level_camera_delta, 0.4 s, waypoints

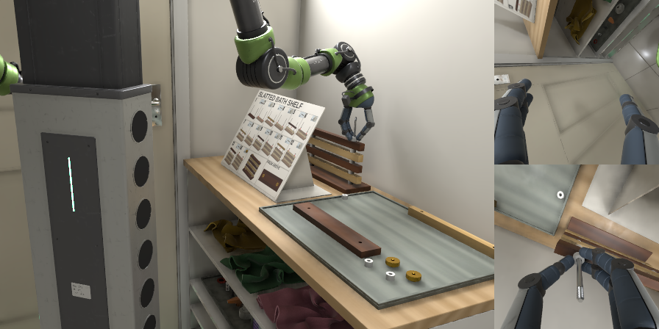R 332 304 1383, 0 100 0, -81 0 59, 6, tips 0 -12 145, 12 12 147, -12 11 146. L -410 409 1340, 34 64 69, -29 77 -58, 126, tips 0 75 145, 12 -74 147, -12 -74 147. Base. Camera 475, 0 28 96, 100 -2 0

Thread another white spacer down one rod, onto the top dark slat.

R500500500500500500507t500496500i500504500m500505500 L500500500500500500500t500500500i500500500m500500500 B500500500
